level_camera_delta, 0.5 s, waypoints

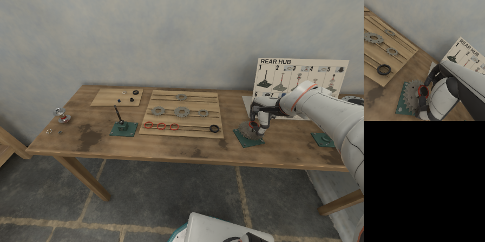R 321 522 470, 0 100 2, 7 -2 100, 21, tips 24 36 155, 24 93 157, 9 63 94, -14 59 84, -31 58 76. Base. Camera 604, 0 72 69, 100 0 0

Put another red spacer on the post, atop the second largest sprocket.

R500512500500500500485t500503499i500497499m500500500r500500501l501500501 B500500500
